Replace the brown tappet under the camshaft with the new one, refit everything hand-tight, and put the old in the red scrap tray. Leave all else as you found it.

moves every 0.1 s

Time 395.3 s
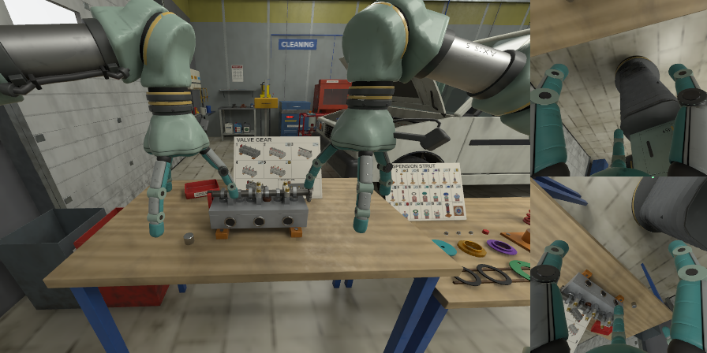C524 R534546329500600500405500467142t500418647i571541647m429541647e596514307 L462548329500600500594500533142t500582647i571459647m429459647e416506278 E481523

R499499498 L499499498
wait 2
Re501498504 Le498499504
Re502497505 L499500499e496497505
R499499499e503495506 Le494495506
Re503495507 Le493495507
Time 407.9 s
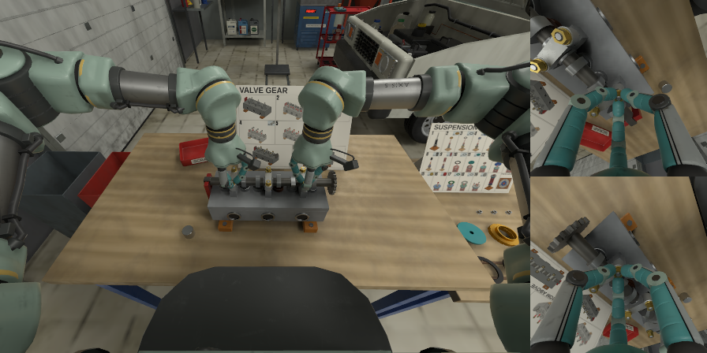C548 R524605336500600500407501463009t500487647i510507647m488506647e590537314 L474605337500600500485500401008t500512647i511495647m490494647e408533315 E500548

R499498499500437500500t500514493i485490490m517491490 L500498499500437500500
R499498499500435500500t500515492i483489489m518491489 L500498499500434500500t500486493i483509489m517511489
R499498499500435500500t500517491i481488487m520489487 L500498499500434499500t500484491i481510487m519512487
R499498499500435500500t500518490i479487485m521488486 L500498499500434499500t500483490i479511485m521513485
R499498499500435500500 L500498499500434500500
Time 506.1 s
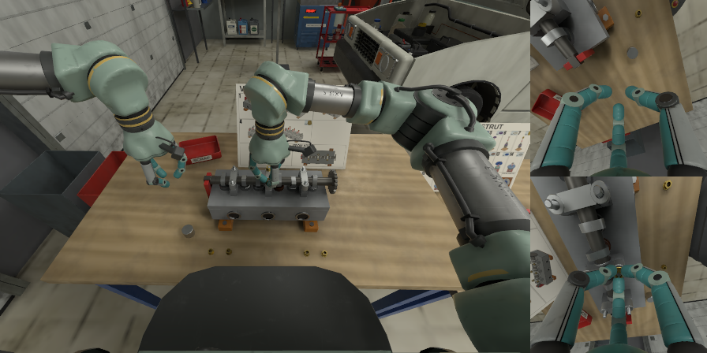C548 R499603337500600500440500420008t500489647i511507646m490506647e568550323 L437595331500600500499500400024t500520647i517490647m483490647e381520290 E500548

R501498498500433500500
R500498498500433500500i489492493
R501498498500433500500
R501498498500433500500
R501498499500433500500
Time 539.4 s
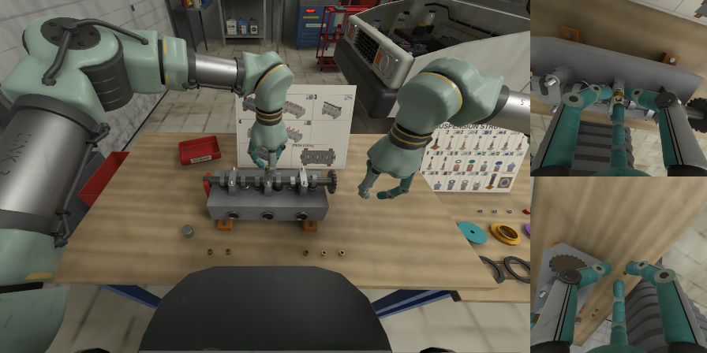C548 R561597323500600500499500400024t500480647i517510647m483510646e622544290 L498603350500600500581500559021t500518646i516491646m484490646e436528320 E500548

L499498499500569500500
L499499499500569500500
L499499499500569500500
L499499499500569500500
L499498498500569499500
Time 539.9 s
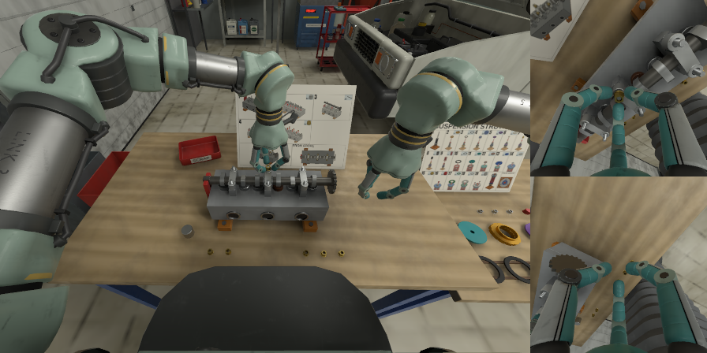C548 R561597323500600500499500400024t500480647i517510647m483510646e622544290 L499603350500600500592500460021t500518646i516491646m484490646e437527320 E500548

L499498498500569499500
L498499499500569500500
L499499499500569500500
L499499499500569500500
L499499499500566500500
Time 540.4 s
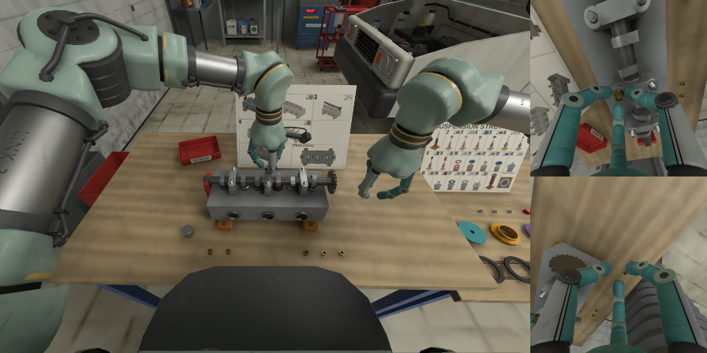C548 R561597323500600500499500400024t500480647i517510647m483510646e622544290 L498603350500600500513500401021t500518646i516491646m484490646e437526319 E500548

L499499499500547500500
hold
hold
hold
hold
L499499498501507500500t500496500i498501500m503502500
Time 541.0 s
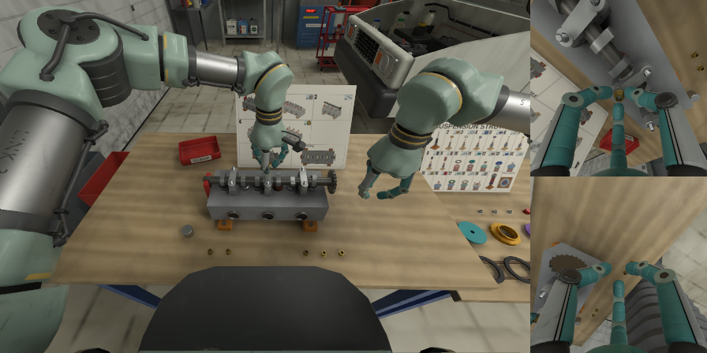C548 R561597323500600500499500400024t500480647i517510647m483510646e622544290 L498603350500600500482500402021t500518646i516491646m484490646e437526319 E500548

L499499497501512500500i497502500
L499498498500504500500t500496500m503502500
L499498498500488500500t500496500i497502500m504502500
L499498499500469499500t500496500i497502500m504502500
L499499499500455499500t500501500i497502500m504502500
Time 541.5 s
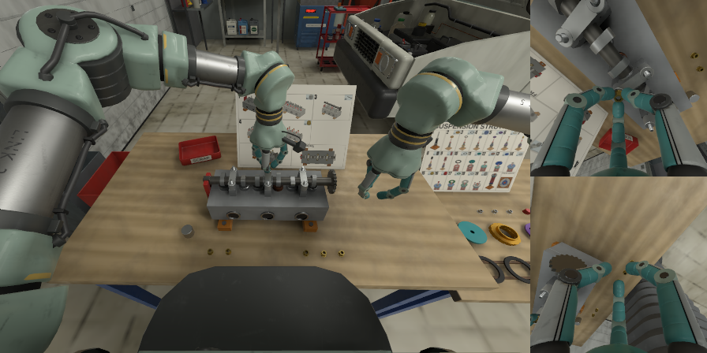C548 R561597323500600500499500400024t500480647i517510647m483510646e622544290 L499603350500600500488500401012t500513647i513493646m488493647e437526319 E500548

L499499499500444499500t500501500i496502501m499500500
L499499499500437500500t500496498i498501499m503503498
L499499498500434500500t500491496i493503496m507506495
L499499498500433500500t500488495i489505493m512509493
L498499498500432500500i489505493m512509493
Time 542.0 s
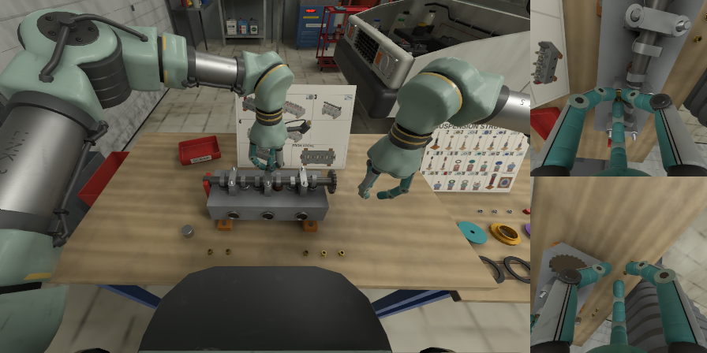C548 R561597323500600500499500400024t500480647i517510647m483510646e622544290 L499603350500600500564500423010t500513646i511494646m489493646e437527320 E500548

L498498499500432500500
L498498499500432500500
L499498499500432500500i490506494
L499498498500432500500
L499498498501432500500
